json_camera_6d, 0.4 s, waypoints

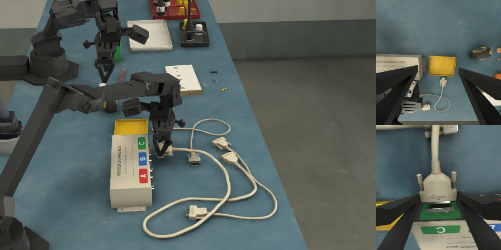R -80 61 1482, -16 84 53, 8 54 -84, 54. L -226 -144 1480, -7 84 54, -7 -54 84, 66. Camera 886, 1 -85 -53
{"right": {"position": [-0.080, 0.061, 1.482], "rotation": [0.984, 0.090, 0.154, 0.081, 0.542, -0.837], "gripper": 0.054}, "left": {"position": [-0.226, -0.144, 1.480], "rotation": [-0.995, -0.021, -0.099, -0.072, -0.543, 0.837], "gripper": 0.066}}

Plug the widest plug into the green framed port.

{"right": {"position": [-0.086, 0.061, 1.481], "rotation": [0.984, 0.090, 0.154, 0.081, 0.542, -0.837], "gripper": 0.044}, "left": {"position": [-0.226, -0.144, 1.479], "rotation": [-0.995, -0.018, -0.096, -0.071, -0.537, 0.841], "gripper": 0.066}}
